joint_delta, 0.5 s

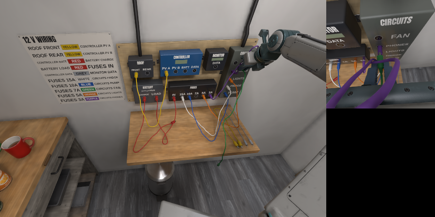R joints 48 40 67 76 -32 47 -6, 734 -38 1232, 60 22 -77, 35 -94 0, 13. Torso joints 560. Base. Head 15 43. Camera 5 171 1577, 71 18 -68, 25 -97 0

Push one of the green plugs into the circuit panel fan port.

R461522482461490505499494
